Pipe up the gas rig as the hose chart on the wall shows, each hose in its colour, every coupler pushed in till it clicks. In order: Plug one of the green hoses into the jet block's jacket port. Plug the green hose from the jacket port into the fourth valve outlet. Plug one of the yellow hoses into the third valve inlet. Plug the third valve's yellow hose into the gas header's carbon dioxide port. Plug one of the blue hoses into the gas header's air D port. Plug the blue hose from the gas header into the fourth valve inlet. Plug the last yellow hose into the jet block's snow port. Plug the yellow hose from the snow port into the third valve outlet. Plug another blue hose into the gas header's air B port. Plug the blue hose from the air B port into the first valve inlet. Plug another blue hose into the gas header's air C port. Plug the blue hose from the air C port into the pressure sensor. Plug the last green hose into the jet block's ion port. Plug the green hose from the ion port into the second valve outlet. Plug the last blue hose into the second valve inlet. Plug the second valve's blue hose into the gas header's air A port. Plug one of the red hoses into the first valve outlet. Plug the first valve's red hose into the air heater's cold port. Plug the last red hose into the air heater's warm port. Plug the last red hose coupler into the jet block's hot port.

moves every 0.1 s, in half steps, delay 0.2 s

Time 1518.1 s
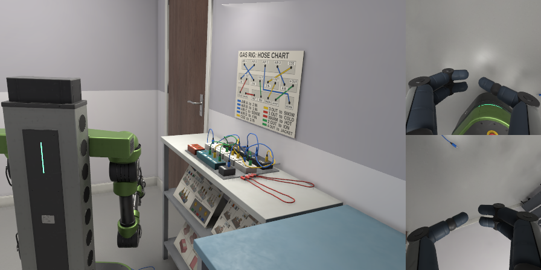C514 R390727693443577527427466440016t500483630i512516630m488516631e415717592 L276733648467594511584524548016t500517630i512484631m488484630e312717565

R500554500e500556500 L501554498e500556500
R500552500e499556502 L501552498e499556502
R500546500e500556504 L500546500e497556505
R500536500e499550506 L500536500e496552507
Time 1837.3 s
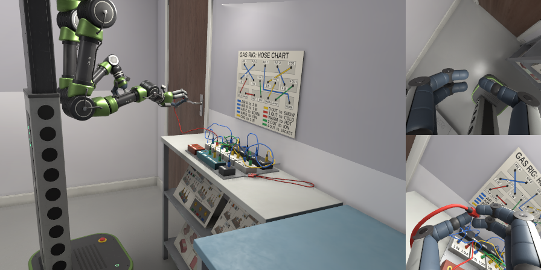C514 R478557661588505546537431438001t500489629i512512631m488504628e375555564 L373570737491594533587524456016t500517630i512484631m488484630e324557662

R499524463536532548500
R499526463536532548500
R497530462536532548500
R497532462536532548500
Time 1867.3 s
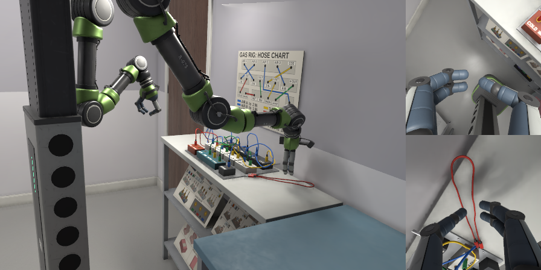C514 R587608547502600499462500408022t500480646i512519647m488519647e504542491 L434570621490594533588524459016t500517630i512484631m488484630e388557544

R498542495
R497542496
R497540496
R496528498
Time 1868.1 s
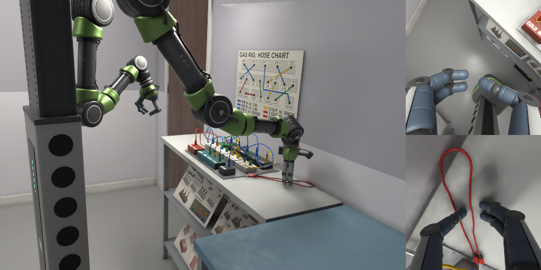C514 R587618547502600499462500408022t500480646i512519647m488519647e506541491 L435570621490594533588524459016t500517630i512484631m488484630e388557544

Rt500504500i500495500m500495500
Rt500505500i500494500
Rt500505500i500494500m500495500
Rt500505500i500494500m500495500
Rt500505500i500494500m500495500
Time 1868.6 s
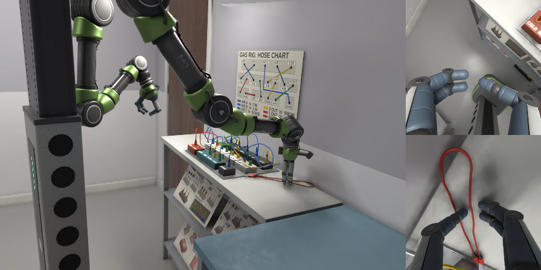C514 R587618547502600499462500408015t500483646i512515647m488516647e506540491 L434570621490594533588524459016t500517630i512484631m488484630e388557544

Rt500505500i500494500m500495500
Rt500505500i500494500m500495500
Rt500505500i500495500m500495500
Rt500505500m500495500
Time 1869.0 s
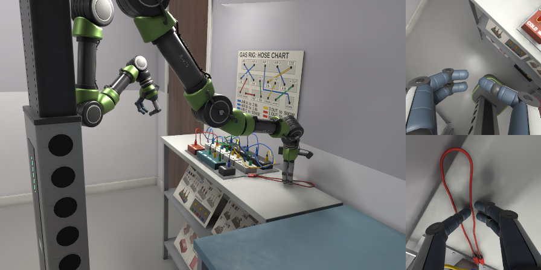C514 R587618547502600499462500408005t500488646i512509647m488511647e506541491 L434570621490594533588524459016t500517630i512484631m488484630e388557544

Rt500502499i500497499m500498499
Rt500507497i500493497m500494498
Rt500511494i500489495m500491496
Rt500512494i500489495m500491496
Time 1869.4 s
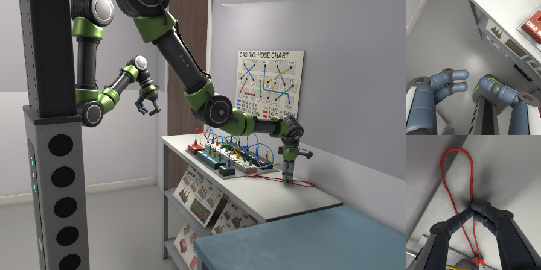C514 R587618547502600499462500408000t500493645i512504647m488506646e506541491 L434570621490594533588524459016t500517630i512484631m488484630e388557544

hold
hold
hold
hold
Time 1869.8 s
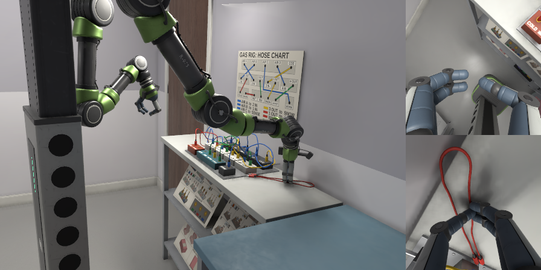C514 R587618547502600499462500408000t500496644i512502646m488503645e506541491 L434570621490594533588524459016t500517630i512484631m488484630e388557544

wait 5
R488498489
R475498478500502500500
R458498463500506500500
R447498455500508500500t500509496
R440498449500508500500
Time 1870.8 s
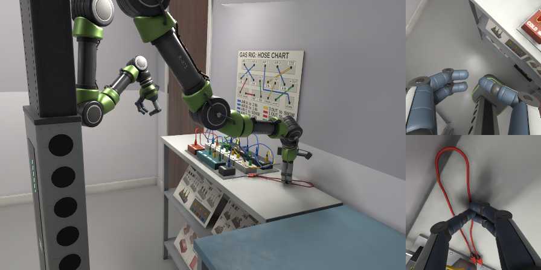C514 R584618544502600499461500408000t500496643i512502646m488503645e501544489 L435570621490594533588524459016t500517630i512484631m488484630e388557544

R438498450500508500500
R436498449500508500500
R436500449500508500500
R435500451500506500500
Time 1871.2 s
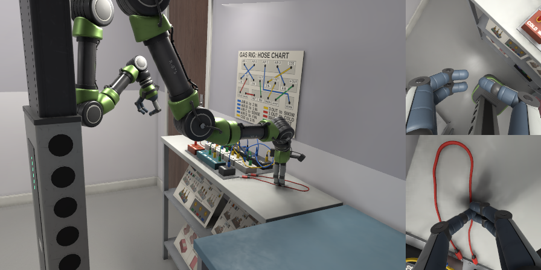C514 R576618537502600499457500410000t500496644i512502646m488503645e492549483 L434570621490594533588524459016t500517630i512484631m488484630e388557544

R435500451499506502500
R434498453499506502500
R433498455
R432498457500504500500
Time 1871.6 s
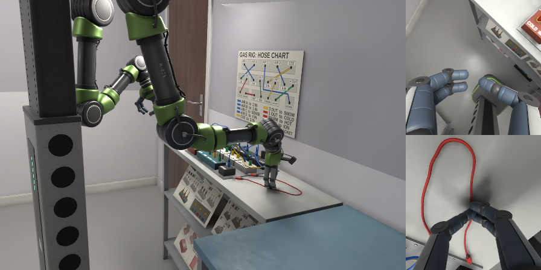C514 R564618528502600499453500412000t500496644i512502646m488503645e477555475 L434570621490594533588524459016t500517630i512484631m488484630e388557544

R431500458500504500500
R431500460
R431500460
R431500460500502500500
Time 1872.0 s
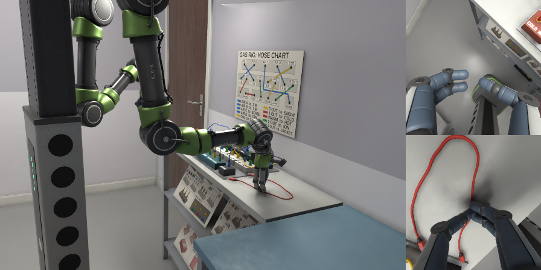C514 R555618522502600499451500413000t500496644i512502646m488503645e468557471 L434570621490594533588524459016t500517630i512484631m488484630e388557544

R431500458
R431500458500502500500
R429500459
R429500459
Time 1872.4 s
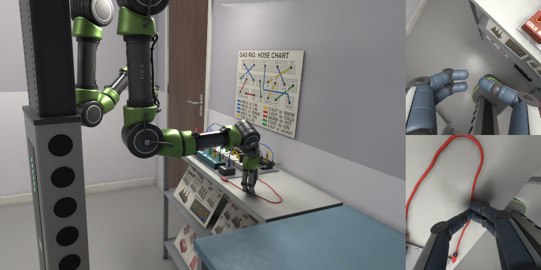C514 R542618515502600500450501413000t500496644i512502646m488503645e454558464 L434570621490594533588524459016t500517630i512484631m488484630e388557544

R431500460
R431500460
R431500463
R440498467
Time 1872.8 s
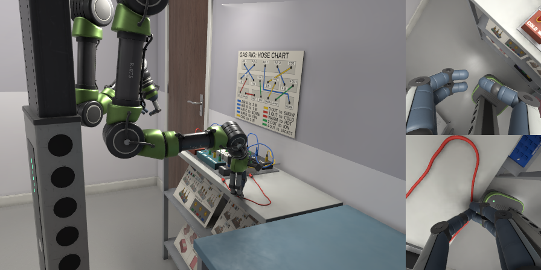C514 R532618509502600500450501413000t500496644i512502646m488503645e445557460 L434570621490594533588524459016t500517630i512484631m488484630e388557544

R455498475
R472500484
Ri500492496
R495500497499502502500
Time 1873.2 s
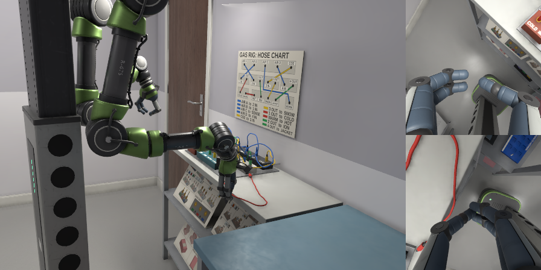C514 R523618504502600500450501413000t500496644i512502646m488503645e435554456 L434570621490594533588524459016t500517630i512484631m488484630e388557544

R498500499
Rt500506497i500494497m500495498
Rt500500501i500499499m500500501
Rt500499501i500501500m500501501
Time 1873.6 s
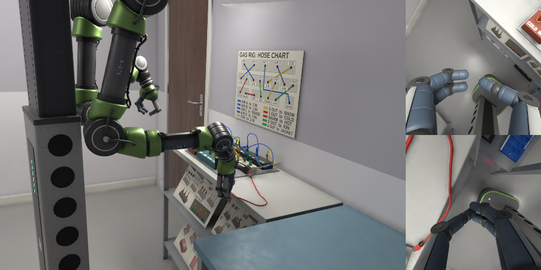C514 R522618504501600499450500414000t500496644i512502646m488503645e433554455 L434570621490594533588524459016t500517630i512484631m488484630e388557544

Rt500499500
hold
Rt500501499i500499499
R499498497t500499500i500500499m500501500
R499496497t500493501i500507500m500508500
R498492499t500485502i500516501m500515501
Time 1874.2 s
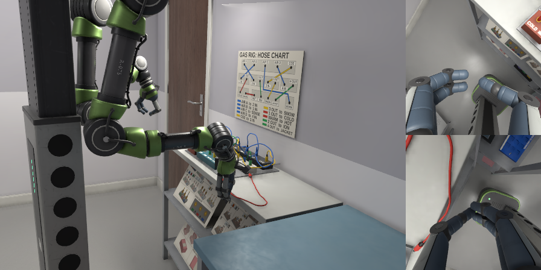C514 R522618504501600499449500414000t500495644i512503646m488504646e433554455 L434570621490594533588524459016t500517630i512484631m488484630e388557544

R498490499t500484501i500518501m500516500
R500488500
R504488502i500507500m500506500
R506488505
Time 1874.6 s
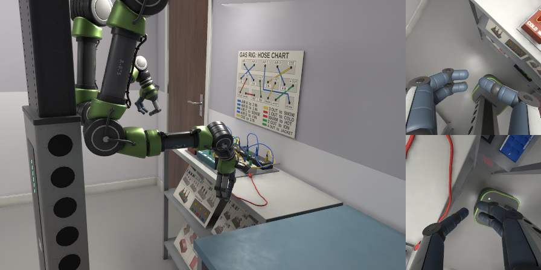C514 R522617503501600499449500414020t500481646i512518647m488518646e433554455 L434570621490594533588524459016t500517630i512484631m488484630e388557544

R507492508
R507494508
hold
hold
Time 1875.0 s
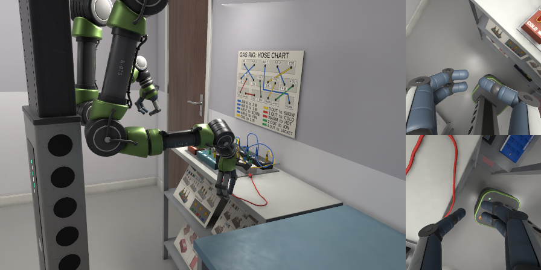C514 R523615505501600499449500414027t500477645i512522647m488521647e435554456 L434570621490594533588524459016t500517630i512484631m488484630e388557544

hold
hold
R511486497501486498500t500503499i500498499m500498499
R524474492501472498500t500513495i500490497m500490497
R538466488501460498500t500504499i500497499m500496499
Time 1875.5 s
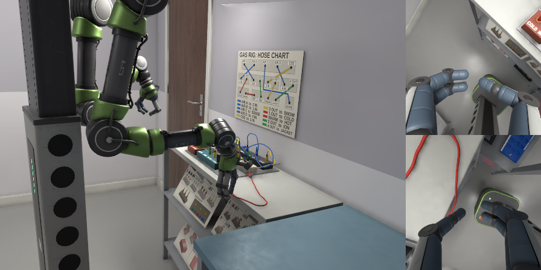C514 R524615505501600499450500414027t500477645i512522647m488521647e435554456 L434570621490594533588524459016t500517630i512484631m488484630e388557544

R546468485500456500500t500514495i500489497m500489497
R552474482500456500500t500499502i500500501m500500501
R556478479500456500500t500494503i500503502m500504502
R559484476500456500500
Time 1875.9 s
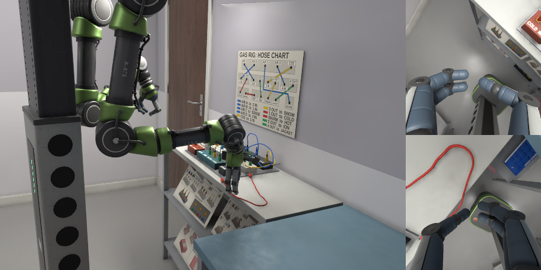C514 R529610503502600500469500405008t500488642i512514644m488513644e439556460 L434570621490594533588524459016t500517630i512484631m488484630e388557544

R562488475499456502500
R562494475499456502500
R559500476500458500500
R556506479500458500500
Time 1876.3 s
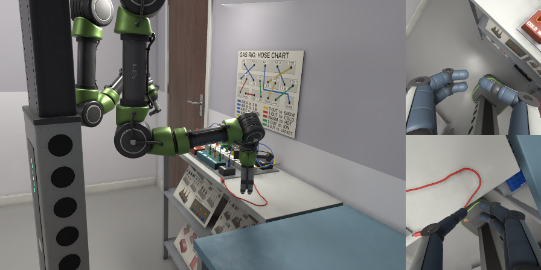C514 R539608500502600500494500400021t500480646i512518647m488518647e451557464 L434570621490594533588524459016t500517630i512484631m488484630e388557544

R552510482500456500500
R547514483500456500500
R539518486500458500500
R525514490500470500500
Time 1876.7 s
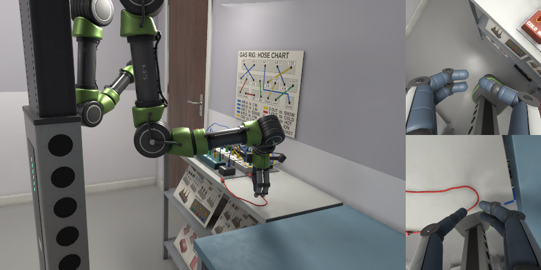C514 R549609496502600501518500402022t500480646i512519647m488519647e464557467 L435570621490594533588524459016t500517630i512484631m488484630e388557544

hold
hold
R500498500
hold
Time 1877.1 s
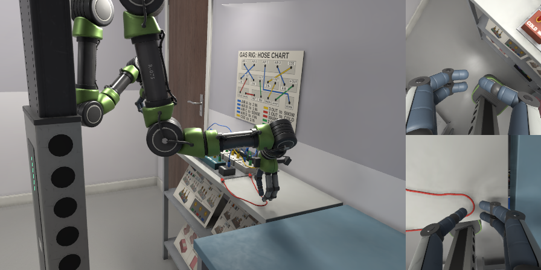C514 R553612495501600501534501406022t500480646i512519647m488519647e472557467 L435570621490594533588524459016t500517630i512484631m488484630e388557544

hold
R499514497
R499526497
R497538496
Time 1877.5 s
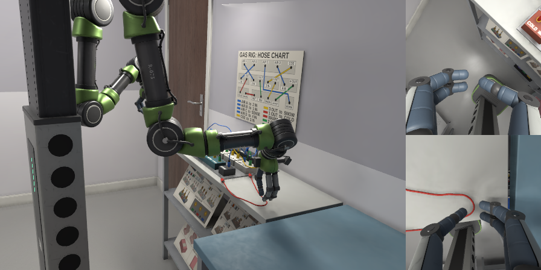C514 R553612495501600501534501406022t500480646i512519647m488519647e473556468 L434570621490594533588524459016t500517630i512484631m488484630e388557544

R497538496
R496528498
R498514499
hold
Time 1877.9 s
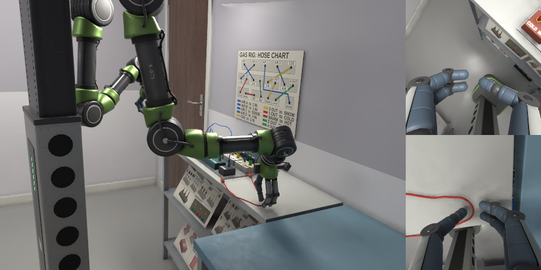C514 R553617495501600501534501406022t500480646i512519647m488519647e473556467 L435570621490594533588524459016t500517630i512484631m488484630e388557544

hold
hold
Rt500504500i500496500m500496500
Rt500505500i500495500m500495500
Rt500505500i500495500
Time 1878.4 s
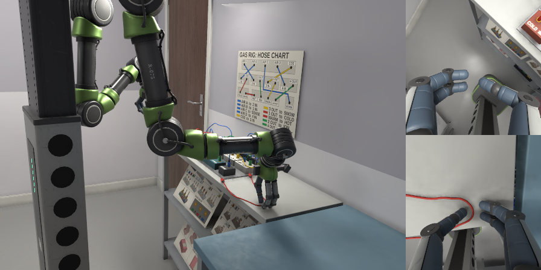C514 R553618495501600501534501406021t500480646i512519647m488519646e473556467 L434570621490594533588524459016t500517630i512484631m488484630e388557544

Rt500505500i500495500m500495500
Rt500505500i500495500m500495500
Rt500505500i500495500
Rt500505500i500495500m500495500
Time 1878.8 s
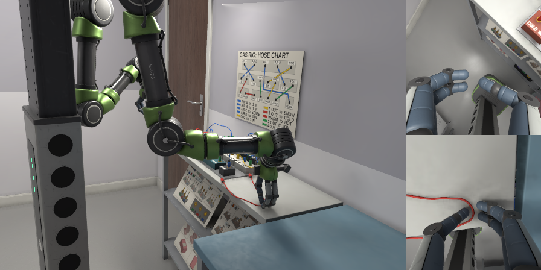C514 R553618495501600501534501406011t500485646i512513647m488513646e473556468 L434570621490594533588524459016t500517630i512484631m488484630e388557544

Rt500505500i500495500m500495500
R498502499498500499500t500505500i500495500m500495500
Rt500505500i500496500m500495500
Rt500505498i500496498m500497499
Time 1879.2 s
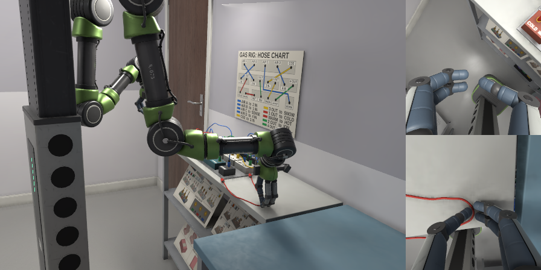C514 R553618495501600501534501406001t500490646i512508647m488509646e473556468 L434570621490594533588524459016t500517630i512484631m488484630e388557544

Rt500509496i500492497m500493497
Rt500513493i500489495m500490495
Rt500511494m500491496
Ri500491496
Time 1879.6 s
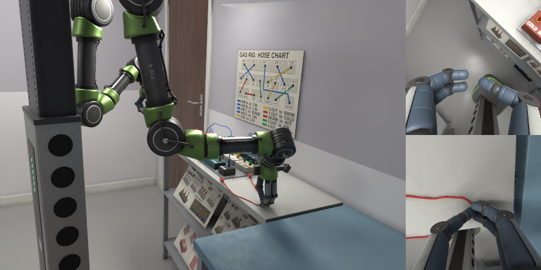C514 R553618495502600501534500406000t500495645i512504646m488505646e473556468 L434570621490594533588524459016t500517630i512484631m488484630e388557544

hold
R498500499
hold
hold
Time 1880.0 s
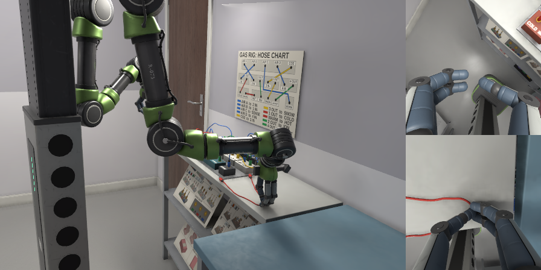C514 R553618495502600500534500406000t500496644i512503646m488503645e473556468 L435570621490594533588524459016t500517630i512484631m488484630e388557544

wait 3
R491500495500498500500
R483500494500494500500
R474498489500490500500
R468498488500488500500
R464498486500486500500
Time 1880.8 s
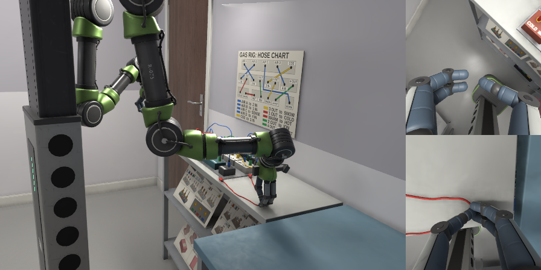C514 R552618494502600501536500407000t500496644i512503646m488503645e472557467 L435570621490594533588524459016t500517630i512484631m488484630e388557544

R464498486500484500500
R464498486500482500500t500509496
R464498486500484500500
R468500488500486500500
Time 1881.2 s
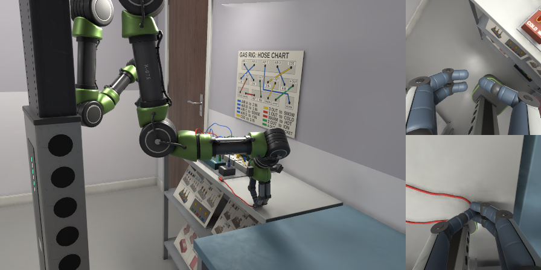C514 R547618492502600501543500410000t500497643i512503646m488503645e468557467 L434570621490594533588524459016t500517630i512484631m488484630e388557544

R475500492500488500500
R485500495
hold
hold
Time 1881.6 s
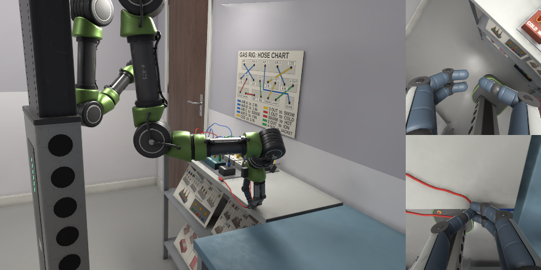C514 R542618490502600501551500414000t500497644i512502646m488503645e464557466 L434570621490594533588524459016t500517630i512484631m488484630e388557544

hold
R498498499m500493497
R496496498t500503498i500498498m500499499
R498494499t500491501i500510501m500510501
R498492499t500482502i500517501m500517501
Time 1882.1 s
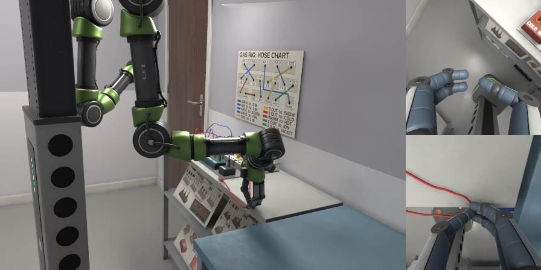C514 R542618490502600501551500414000t500497644i512502646m488503645e464557466 L435570621490594533588524459016t500517630i512484631m488484630e388557544

R498486499t500483502i500517501m500516501
R498480499
R498472499t500495500
R498470499
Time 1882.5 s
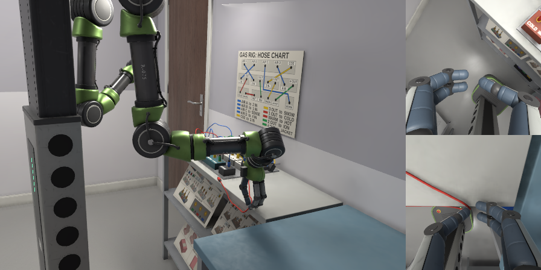C514 R541617490502600501551500414016t500483645i512515646m488516646e464557466 L435570621490594533588524459016t500517630i512484631m488484630e388557544

R498476499
R498486499
hold
hold
